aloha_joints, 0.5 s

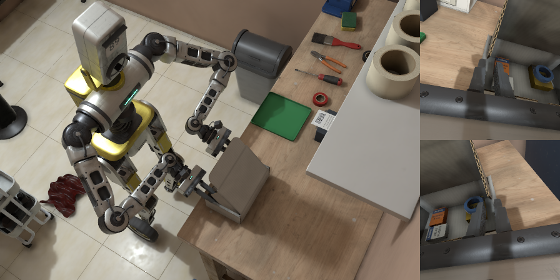R joints 59 33 -99 119 -14 -91 100, 479 -96 92, 93 -5 -36, -6 -100 0, 16. L joints 55 36 -95 120 -16 -88 96, 479 104 91, 93 4 -36, 4 -100 0, 15. Torso joints 484. Base. Camera 901 -566 1560, -33 39 -86, 85 52 -9
[0.967, 0.621, -1.655, 2.091, -0.279, -1.531, 1.682, 0.14, 1.035, 0.577, -1.726, 2.075, -0.242, -1.581, 1.739, 0.15, 0.484, 0.000, 0.000, 0.000]

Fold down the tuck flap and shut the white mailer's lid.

[0.968, 0.733, -1.586, 2.288, -0.126, -1.527, 1.738, 0.14, 1.023, 0.684, -1.658, 2.271, -0.133, -1.579, 1.784, 0.15, 0.484, 0.000, 0.000, 0.000]
